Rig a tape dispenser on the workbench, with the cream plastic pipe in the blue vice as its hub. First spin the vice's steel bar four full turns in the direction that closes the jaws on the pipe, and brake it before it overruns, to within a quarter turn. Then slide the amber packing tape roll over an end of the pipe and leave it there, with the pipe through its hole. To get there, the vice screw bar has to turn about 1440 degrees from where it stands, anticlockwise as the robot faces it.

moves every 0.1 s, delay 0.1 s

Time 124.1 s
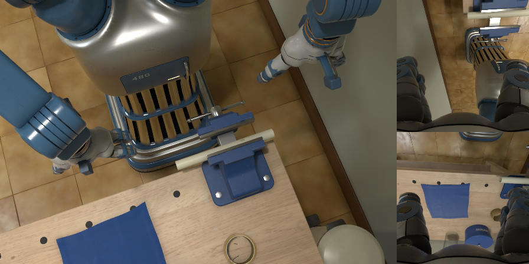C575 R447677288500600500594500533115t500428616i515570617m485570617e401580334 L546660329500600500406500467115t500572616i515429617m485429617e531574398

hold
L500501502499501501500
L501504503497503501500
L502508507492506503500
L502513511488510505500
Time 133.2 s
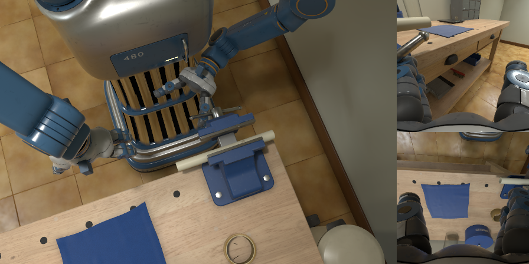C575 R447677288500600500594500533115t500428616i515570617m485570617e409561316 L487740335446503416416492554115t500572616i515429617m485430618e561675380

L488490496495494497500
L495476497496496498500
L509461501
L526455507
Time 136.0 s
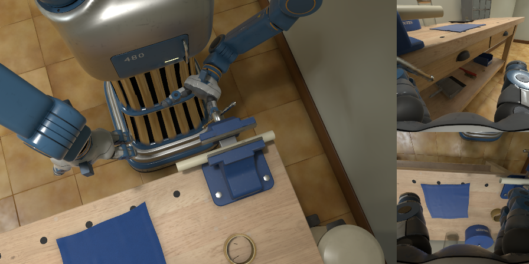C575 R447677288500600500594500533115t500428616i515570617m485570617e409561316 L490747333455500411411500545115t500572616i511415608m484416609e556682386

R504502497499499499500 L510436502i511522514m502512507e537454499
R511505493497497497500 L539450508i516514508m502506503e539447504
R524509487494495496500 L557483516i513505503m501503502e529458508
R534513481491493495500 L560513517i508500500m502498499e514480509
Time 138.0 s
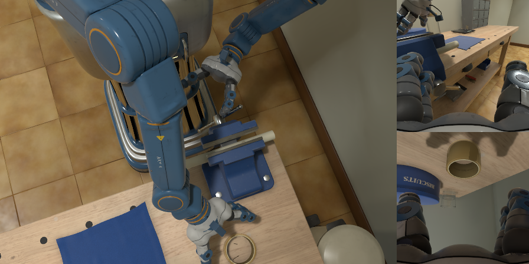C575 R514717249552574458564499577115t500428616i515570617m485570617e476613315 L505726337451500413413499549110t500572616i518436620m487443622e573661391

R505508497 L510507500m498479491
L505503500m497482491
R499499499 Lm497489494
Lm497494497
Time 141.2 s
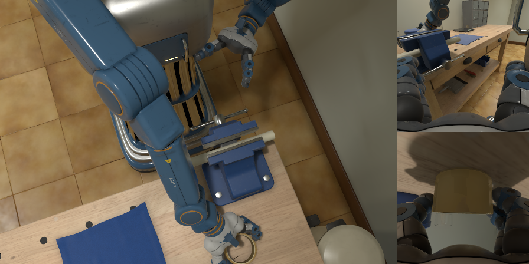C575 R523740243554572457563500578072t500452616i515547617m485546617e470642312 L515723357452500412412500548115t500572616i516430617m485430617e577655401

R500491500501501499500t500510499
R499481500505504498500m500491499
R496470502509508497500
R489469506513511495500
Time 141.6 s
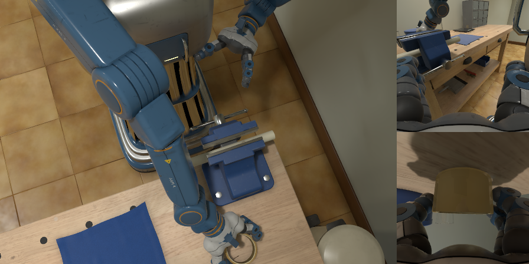C575 R523736243554573457565496576071t500453616i515546617m485546617e470637311 L515723357452500412412500548115t500572616i516430617m485430617e577655401

R481478512517514494500
R476488516520516493500e481469485
R474495517521516492500e477477485
R472498518521516492500e472482483
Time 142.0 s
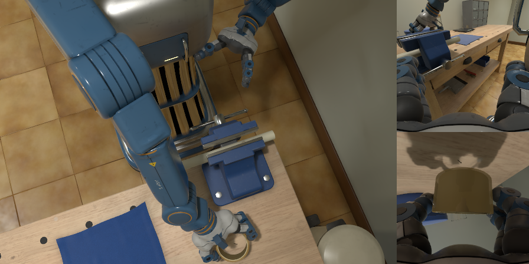C575 R516726247552578464578474557071t500453616i515546617m485546617e466620305 L515723357452500412412500548115t500572616i516430617m485430617e576655401

R472499519520516493500
R472498518520516493500
R472500518521516493500
R472499518521516492500
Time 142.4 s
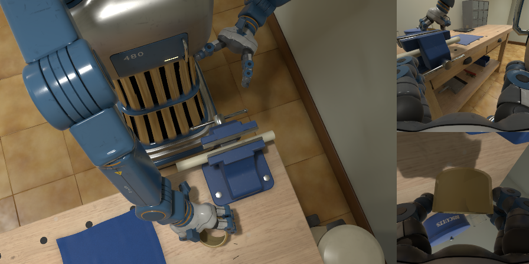C575 R504725255554581476584452526071t500453616i515546617m485546617e454613299 L515723357452500412412500548115t500572616i516430617m485430617e576655401

R472499518520516492500
R472499518520516493500
R472499518520516493500
R472500519520516493500
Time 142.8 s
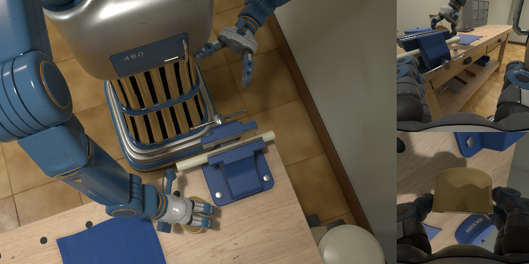C575 R492725262558580486580441489071t500453616i515546617m485546617e440610294 L515723357452500412412500548115t500572616i516430617m485430617e576655401

R475501519520516492500
R478502520520516492500
R480504521520516493500
R483506522520516493500
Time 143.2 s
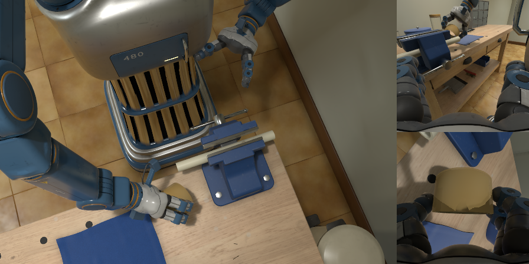C575 R480725270565576495565442452071t500453616i515546617m485546617e429610291 L515723357452500412412500548115t500572616i516430617m485430617e577655401

R485508524520516493500
R489509524519515493500
R492509522517514493500
R495508519514511495500
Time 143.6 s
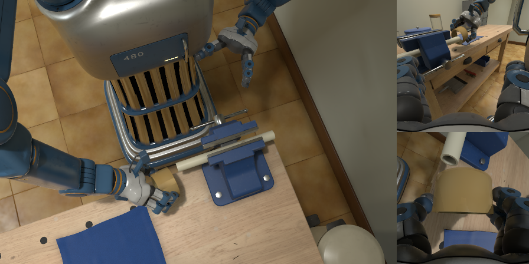C575 R474728280572570500544455422071t500453616i515546617m485546617e421615290 L515723357452500412412500548115t500572616i516430617m485430617e577655401

R497506513509507497500
R499503507505504498500
R500501503
R500500501
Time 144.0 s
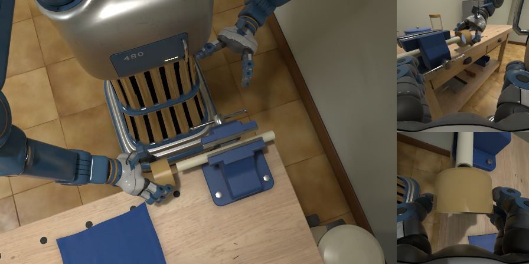C575 R472731286575566502531466411071t500453616i515546617m485546617e417619290 L515723357452500412412500548115t500572616i516430617m485430617e577655401

hold
hold
R505501502
R511502504
R520503507
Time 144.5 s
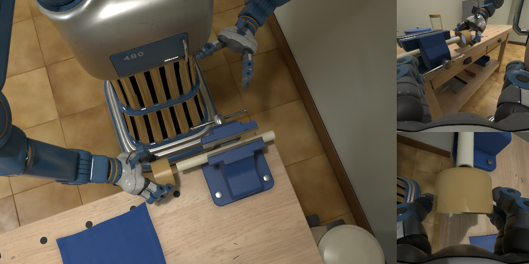C575 R473731287576565502531466411071t500453616i515546617m485546617e417620290 L515723357452500412412500548115t500572616i516430617m485430617e577655401

R526503510
R527503510
R525502510
R522501508
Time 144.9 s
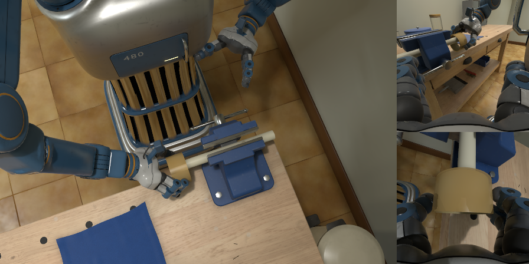C575 R483733290576565502532466411071t500453616i515546617m485546617e423622290 L515723357452500412412500548115t500572616i516430617m485430617e577655401

R518500507e514502501
R516500506e515502502
R515499505
R516499505
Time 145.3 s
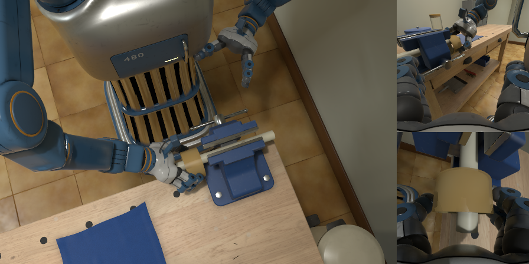C575 R492733294576566502532466411071t500453616i515546617m485546617e429624290 L515723357452500412412500548115t500572616i516430617m485430617e577655401

R514501506
R511501504
R507502502
R504501501
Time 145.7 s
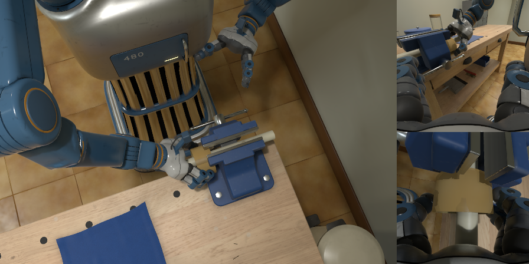C575 R498734296576566502531466411071t500453616i515546617m485546617e433624291 L515723357452500412412500548115t500572616i516430617m485430617e577655401

hold
hold
R500500501t500508500i499493500m501494500
R501500501t500503500i500498500m500498500
Rt500499500i500501500m500501500
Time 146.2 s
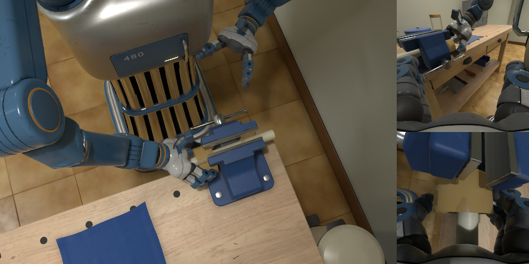C575 R499734296576565502531466411071t500453616i515546617m485546617e434625291 L515723357452500412412500548115t500572616i516430617m485430617e577655401

R501500500t500499500i500501500m500501500
R501500500t500498500i500502500m500502500
R501500501t500498500i500502500m500502500
Rt500494500i500506500m500506500
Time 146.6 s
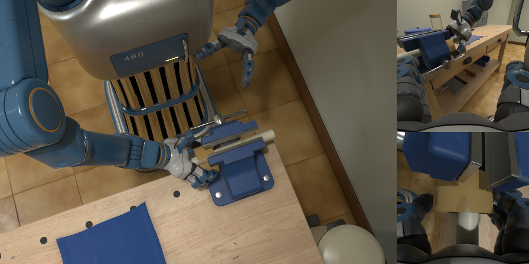C575 R499734296576565502531466411075t500450616i516548617m485548617e434625291 L515723357452500412412500548115t500572616i516430617m485430617e577655401

R499499500t500489500i500511500m500511500
R495496500t500485500i500515500m500515500
R489491500t500483500i500518500m500518500
R480483499t500486499m500512500
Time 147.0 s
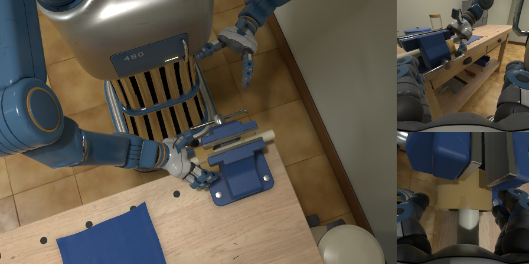C575 R498733296576565502531466411097t500439616i516559618m485559618e434624291 L515723357452500412412500548115t500572616i516430617m485430617e577655401

R472476499t500492499m500507500
R466471500m500503500
R463469500
R464470500
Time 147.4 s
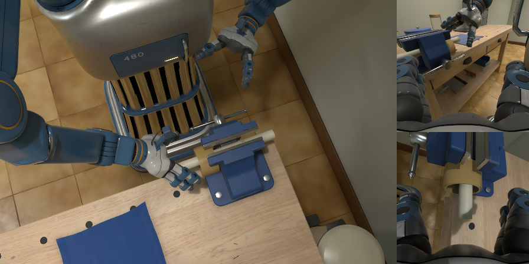C575 R485722296575566501531466411115t500428616i516570617m485570618e425614290 L515723357452500412412500548115t500572616i516430617m485430617e577655401

R469474500e479472505
R478481500
R487489500
R494495500
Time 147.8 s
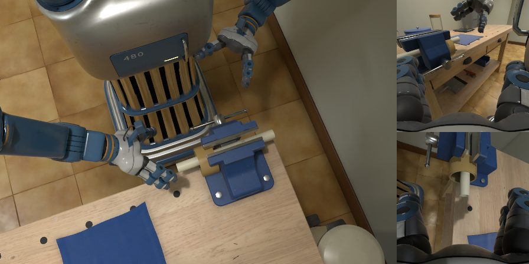C575 R473712295576566501531466411115t500428616i516570617m485570618e415601292 L515723357452500412412500548115t500572616i516430617m485430617e577655401

hold
hold
hold
hold
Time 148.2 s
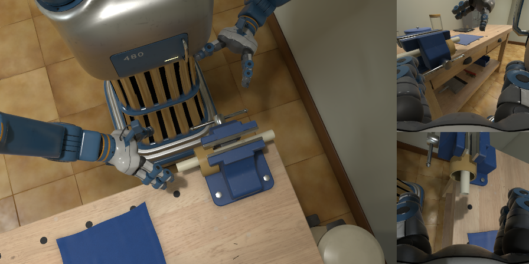C575 R472711295576565502531466411115t500428616i516570617m485570618e414600292 L515723357452500412412500548115t500572616i516430617m485430617e577655401

hold
hold
hold
hold
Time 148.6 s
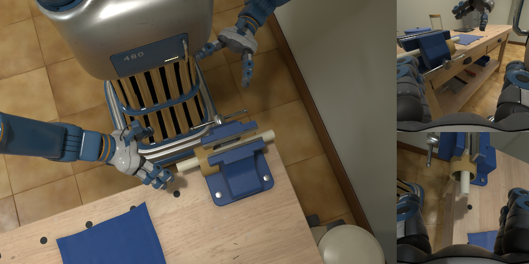C575 R472711295576565502531466411115t500428616i516570617m485570618e414600292 L515723357452500412412500548115t500572616i516430617m485430617e577655401

hold
hold
hold
hold
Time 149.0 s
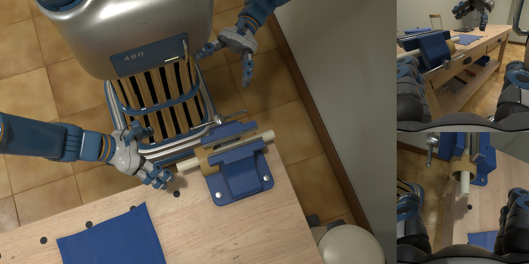C575 R472711295576565502531466411115t500428616i516570617m485570618e414600292 L515723357452500412412500548115t500572616i516430617m485430617e577655401

done
